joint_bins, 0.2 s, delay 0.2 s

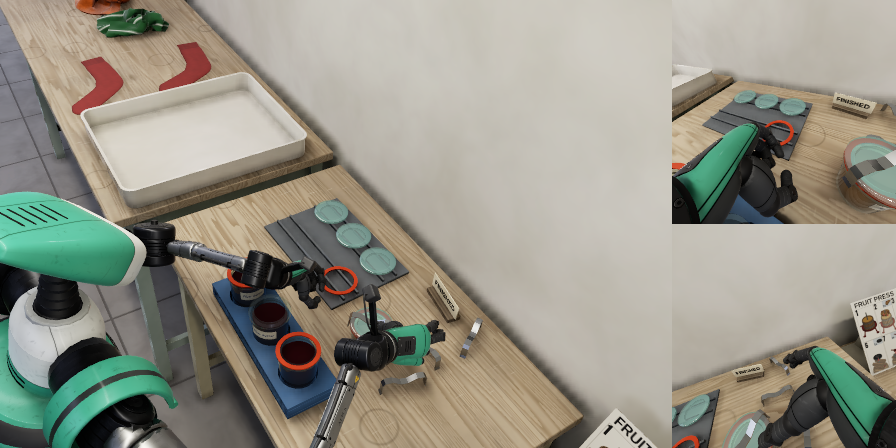R joints 63 76 -37 111 59 -52 93, 630 -314 193, 49 58 -65, 77 -64 0, 96, tips 15 -12 123, 24 105 124, 7 107 125, -10 40 66, -21 39 60. L joints 78 7 -64 95 19 -100 112, 588 -92 100, 29 -40 -87, -80 -60 1, 9, tips 18 -30 106, 18 -65 108, 7 -44 74, -10 -41 66, -22 -39 59. Torso joints 157. Base. Camera -8 -814 1186, 48 56 -68, 78 -62 5

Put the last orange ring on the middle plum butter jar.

128 128 128 128 128 128 128 255 128 128 128 128 128 128 128 128 128 128 128 128 128 128 128 130 124 129 102 122 127 138 24 128 128 128 128 128 128 128 128 128 128 128 128 128 128 128 127 128 128 128
